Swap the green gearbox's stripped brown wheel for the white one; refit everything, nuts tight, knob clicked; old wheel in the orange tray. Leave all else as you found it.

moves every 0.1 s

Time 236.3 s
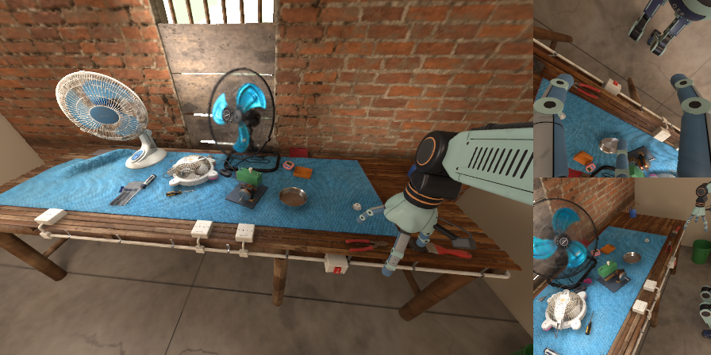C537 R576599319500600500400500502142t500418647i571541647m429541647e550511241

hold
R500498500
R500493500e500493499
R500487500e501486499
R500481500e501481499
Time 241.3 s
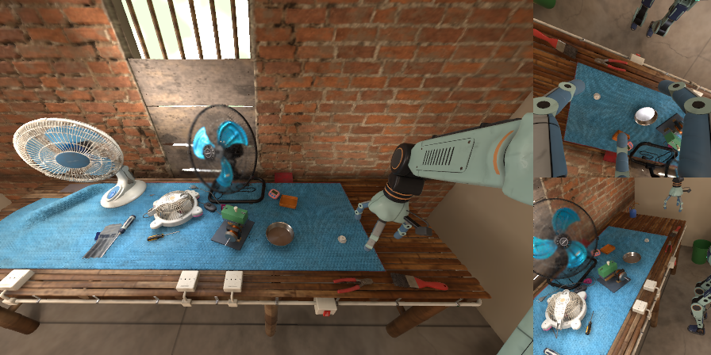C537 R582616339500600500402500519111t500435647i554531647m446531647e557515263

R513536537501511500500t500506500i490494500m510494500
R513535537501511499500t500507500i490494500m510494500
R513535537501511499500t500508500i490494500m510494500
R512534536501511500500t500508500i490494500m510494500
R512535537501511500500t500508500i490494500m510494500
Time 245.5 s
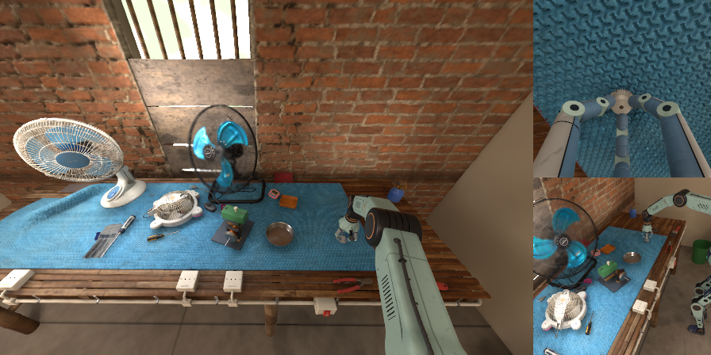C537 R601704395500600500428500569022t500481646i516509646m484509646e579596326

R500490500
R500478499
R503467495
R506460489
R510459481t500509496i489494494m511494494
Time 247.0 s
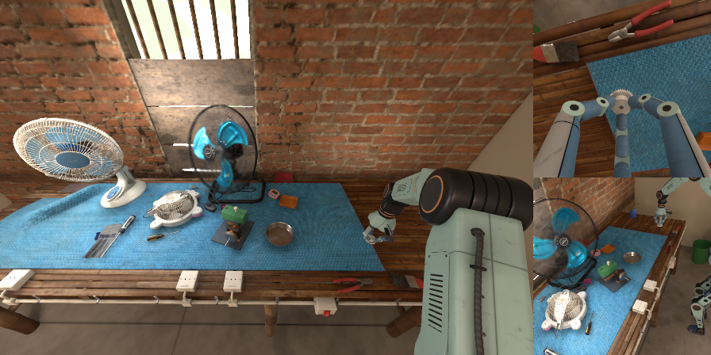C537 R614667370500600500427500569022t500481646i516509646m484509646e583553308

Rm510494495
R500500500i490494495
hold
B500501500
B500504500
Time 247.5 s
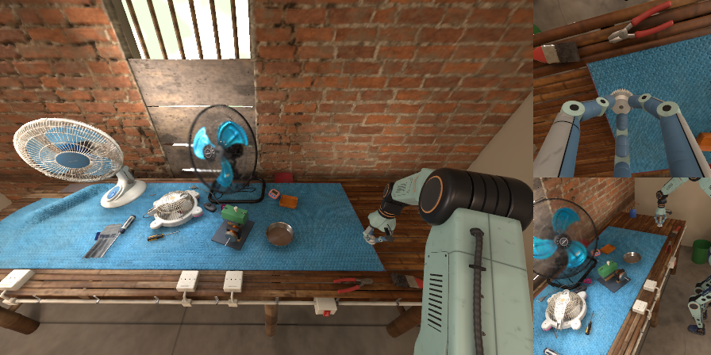C537 R614667370500600500427500569022t500480646i516509646m484509646e583553308

B500507500
B500509500
B500512500
B500514500
B500517500
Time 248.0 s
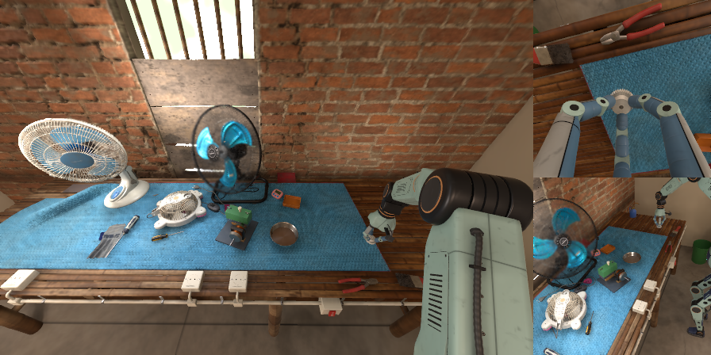C537 R614667370500600500427500569022t500480646i516509646m484509646e584553308

B500519500
B500522501
B500524501
B500525500
B500528500
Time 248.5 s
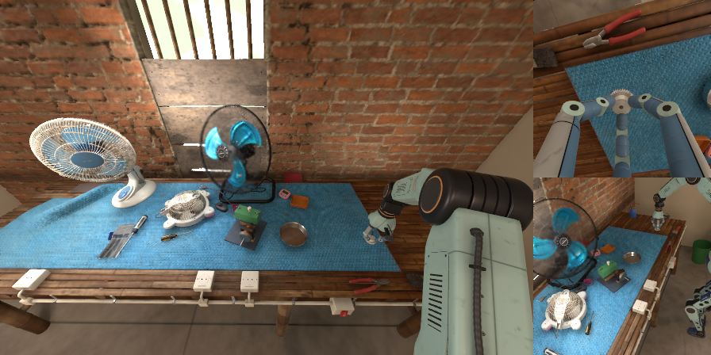C537 R614667370500600500427500569022t500480646i516509646m484509646e584553308

B500530500
B500531500
B501532500
B501534501
B500536501
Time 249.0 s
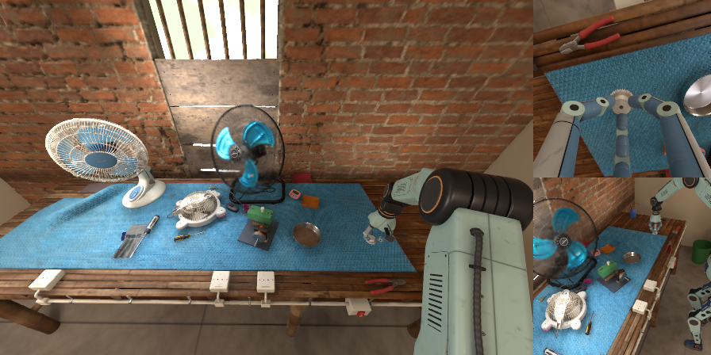C537 R614667370500600500427500569022t500480646i516509646m484509646e584553308

B500537500
B500537500
B500538500
B500539501
B500539501
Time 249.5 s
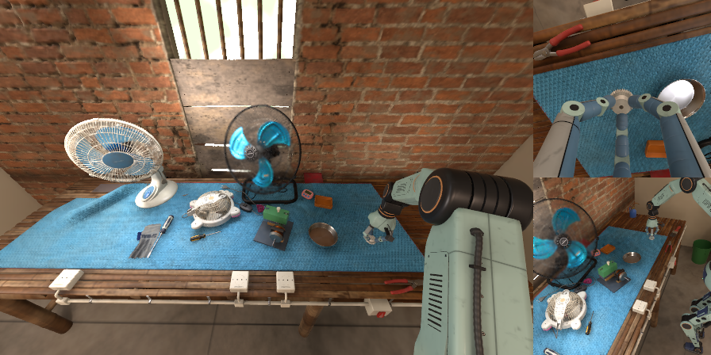C537 R614667370500600500427500569022t500480646i516509646m484509646e585553308

B500539500
B500539500
B501539500
B501538500
B500538501
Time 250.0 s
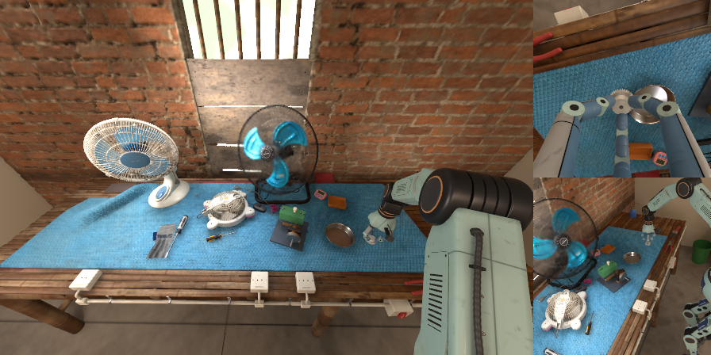C537 R614667370500600500427500569022t500480646i516509646m484509646e583553308

B500538501
B500536500
B500536500
B500534500
B500533500
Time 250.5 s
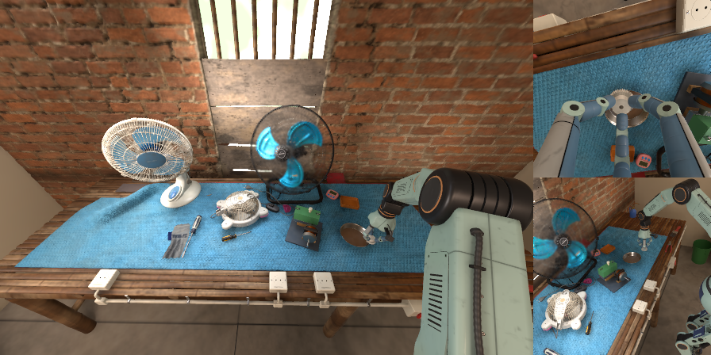C537 R614667370500600500427500569022t500480646i516509646m484509646e585553308

B500531501
B500530501
B500528500
B500525500
B501523500
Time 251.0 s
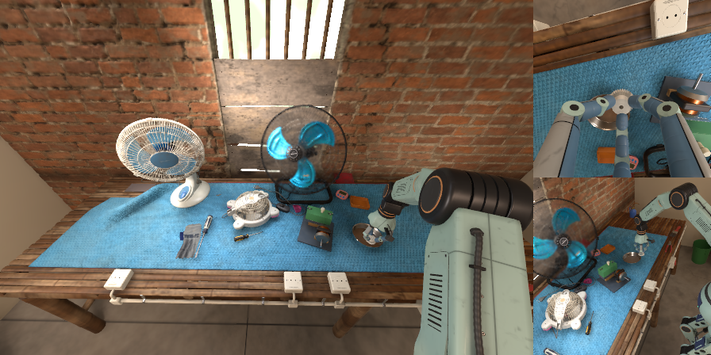C537 R614667370500600500427500569022t500480646i516509646m484509646e583553308

B501521500
B500519500
B500517500
B500514500
B500512500
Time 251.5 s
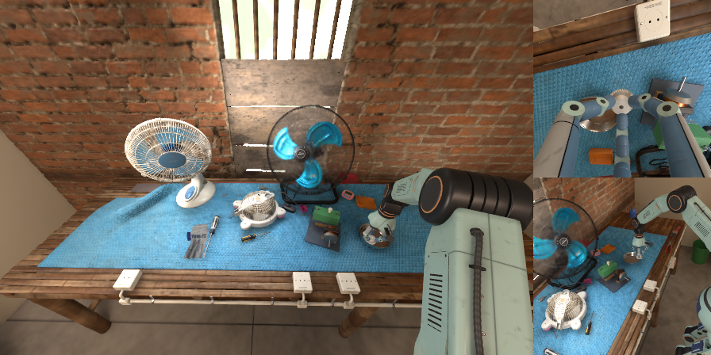C537 R614667370500600500427500569022t500480646i516509646m484509646e584553308

B500509501
B500507501
hold
hold
hold
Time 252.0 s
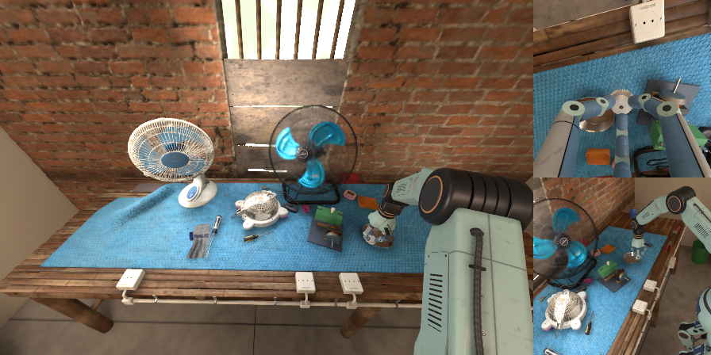C537 R614667370500600500427500569022t500480646i516509646m484509646e583553308

B502500500
B509501500
B521501500
B534500500
B546500500
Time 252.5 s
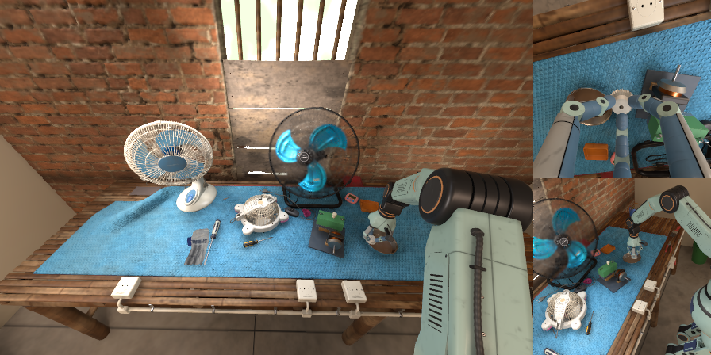C537 R614666370500600500427500569022t500480646i516509646m484509646e583553306

Rt500510496i491494495m509493495 B555500499
B560500499
B561500500
B560500500
B555500499
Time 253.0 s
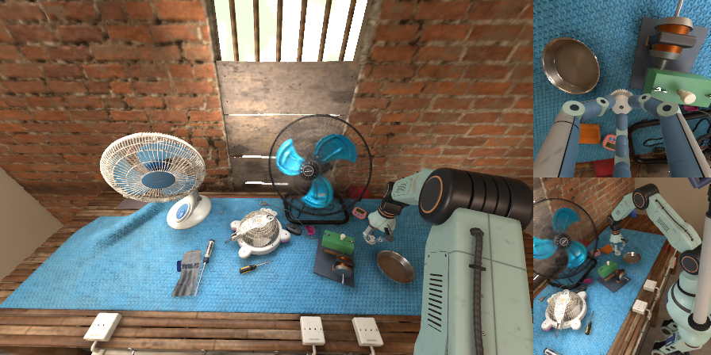C537 R614667370500600500427500569022t500481646i516509646m484509646e583553305

B549501499
B540501500
B527500500
B514500500
hold
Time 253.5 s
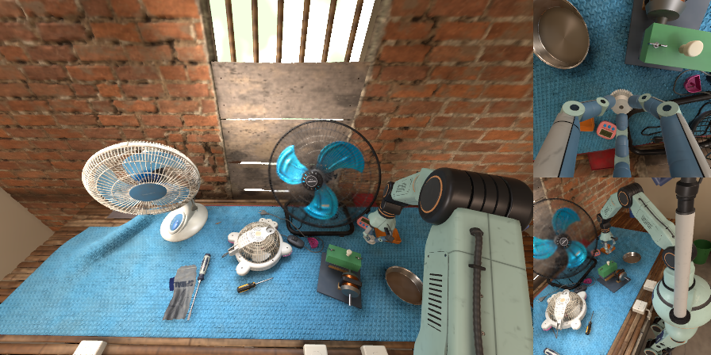C537 R614667370500600500427500569022t500481646i516509646m484509646e583553307

hold
hold
hold
hold
hold
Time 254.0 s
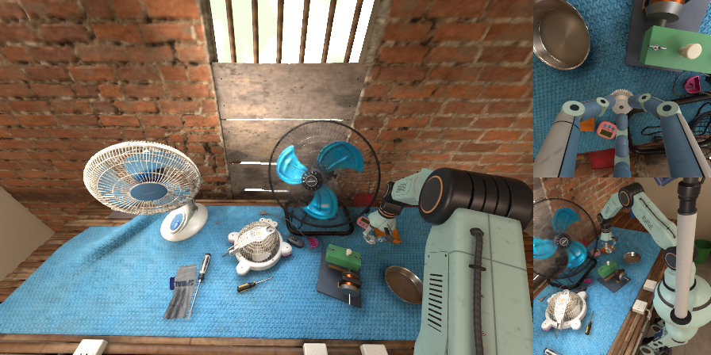C537 R614667370500600500427500569022t500481646i516509646m484509646e583553308

hold
R510506502
R521513504
R531522506
R535527507
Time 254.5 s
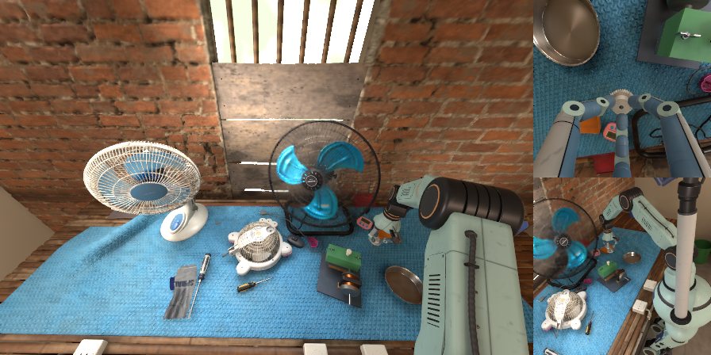C537 R624674372500600500427500569022t500481646i516509646m484509646e588560310

R535534506t500510495i490494495m510493494
R532539505t500512494i489493494m512492493
R524543504t500513494i487492493m513491492
R517545503i486491493m514491492
R510541502
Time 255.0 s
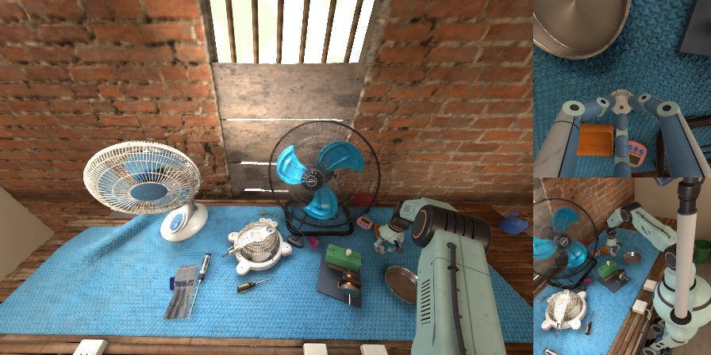C537 R638696374499600499428500569021t500481646i516509646m484509646e598583315

R504532501
R501522500t500511495i489493494m511492494
R500513500t500510496i490494495m510493495
Rt500509496i491494496m509494496
hold
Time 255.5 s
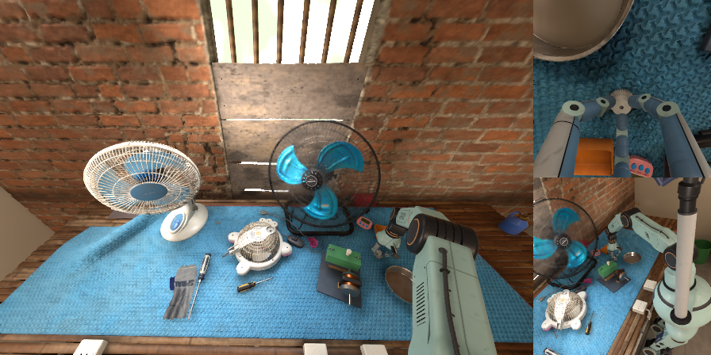C537 R639704375500600500427500569021t500481646i516509646m484509646e600592316

Rt500510496i490494495m510493495
Rt500509496i491494495
Rt500507497i493495497m507495496
Rt500502499i498498499m503498499
Rt500499500i501501500m499501500
Rt500497500i503502500m497502500
Rt500496500i503502500m496502500
hold
Ri503501500
Ri502501500m499501500
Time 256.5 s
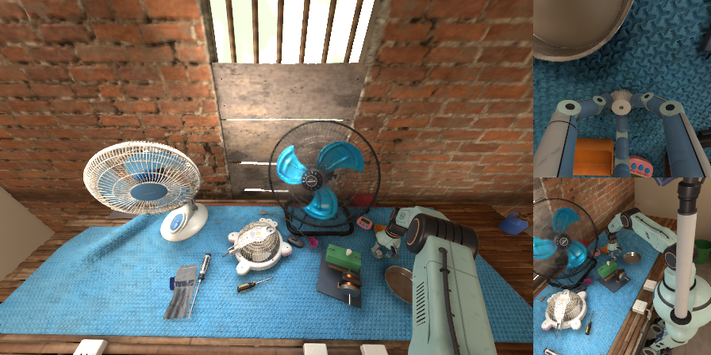C537 R639704375500600500427500569031t500476646i520511647m480512646e600592316

Rm499501500
Rt500499500
R500499500
hold
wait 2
R500495500t500501500i497499499m502499499
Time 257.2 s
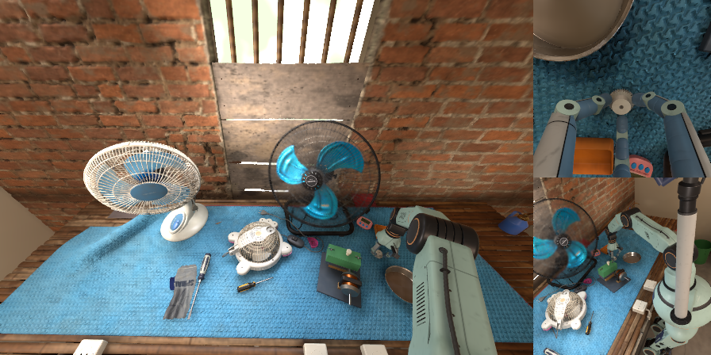C537 R639704375500600500427500569034t500475646i521512647m479512646e600592316

R499487500t500505498i492496497m508496497
R496473499t500501500i497499499m503498499
R491462497500501500500t500506498i493496497m507496497
R481458494500502500500t500500501i500500501m500500501
R470461490500502500500t500499501i504502502m496502502
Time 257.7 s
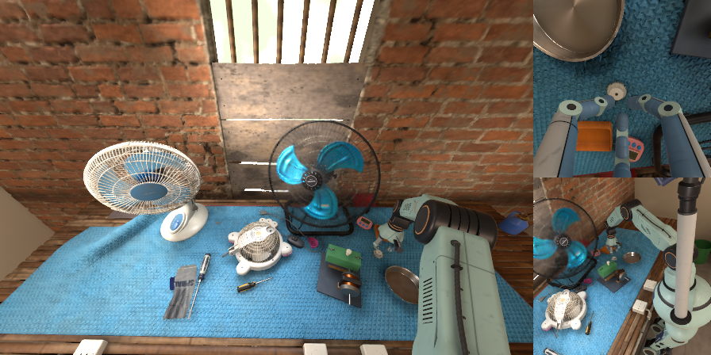C537 R636691374500600501428500570021t500479645i515509644m485509644e596576314

R461465488500503500500
R457471486499503501500t500498501
R455473485499503501500
R454472485499504501500
R455473486499504500500
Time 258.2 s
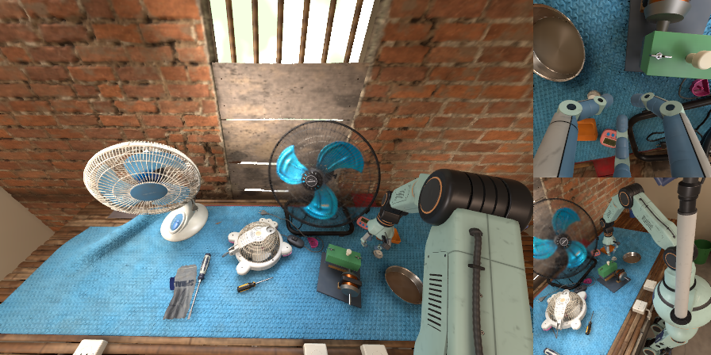C537 R611672365500600501433499574030t500477647i520512647m480512646e582552308

R455473486499503500500
R456473486499503501500
R459475487499503501500
R468482490499502501500
R479488494500502501500
